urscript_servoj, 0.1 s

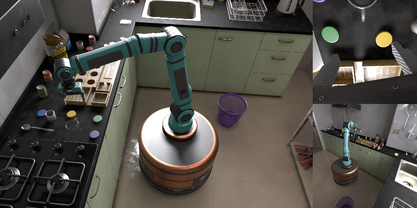R joints -120 6 92 -1 82 105, -267 576 966, 1 0 -100, -27 96 0, 90. Base. Camera -1121 21 1953, 68 9 -73, 15 -99 2
servoj([-2.0913, 0.1130, 1.6020, -0.0098, 1.4277, 1.8241])
rq_move(46)
set_base([0.000, 0.000, 0.0000])

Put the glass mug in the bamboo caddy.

servoj([-2.1799, 0.1693, 1.5723, 0.0012, 1.3952, 1.8022])
set_base([0.000, 0.000, -0.0002])
